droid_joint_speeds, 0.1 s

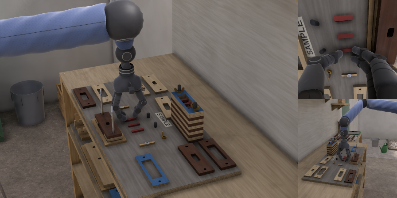R joints 101 25 -117 106 -66 3 -1, 715 -71 46, 0 0 -100, -99 16 0, 24, tips 0 -25 177, 15 23 179, -15 21 178. Torso joints 737. Base. Camera 200 -1721 1025, 30 83 -47, 93 -36 -3

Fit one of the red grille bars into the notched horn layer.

[0.00, 0.00, 0.00, 0.00, 0.00, 0.00, 0.00, 0.86, 0.000, -0.024, 0.001, 0.000, 0.019, 0.001, 0.000, -0.013, 0.000, 0.000, 0.000, 0.000, 0.00]
